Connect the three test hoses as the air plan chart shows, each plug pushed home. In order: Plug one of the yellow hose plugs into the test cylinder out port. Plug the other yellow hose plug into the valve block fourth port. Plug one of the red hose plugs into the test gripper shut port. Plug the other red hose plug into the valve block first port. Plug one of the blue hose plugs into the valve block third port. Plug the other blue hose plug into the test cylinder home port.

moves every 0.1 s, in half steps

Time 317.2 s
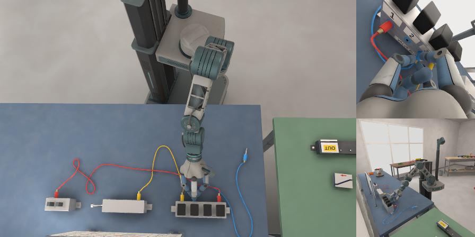C572 R504812268498564423400500502002t500488659i525500657m500509659r524500599e517719365

R502494479
R503494488
R502494494
R502494501
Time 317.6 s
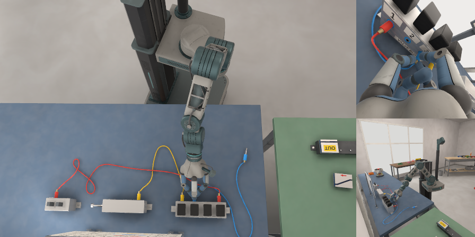C572 R504812268498563422400500502002t500489658i525500657m500509659r524500599e517719365

hold
Rt500504498m500497497
Rt500507496m500499497
Rt500510494m500500497
Rt500513492m500496496
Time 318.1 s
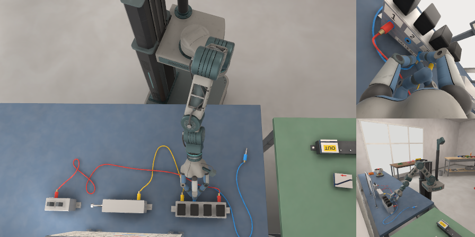C572 R504812268499562422400500502004t500490658i525500657m500513658r524500599e517719366

Rt500514491m500491493
Rt500514492m500485491
hold
Rt500489502i501500500m500505500
Rt500479501i501500501m500509500
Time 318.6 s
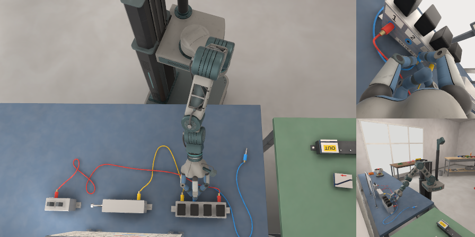C572 R505812268499562422400500502005t500491656i525500657m500514657r524500599e517719366

Rt500483498m500512500
R501504503t500485500m500507501
Rt500500501m500500501
Rt500505502m500497500
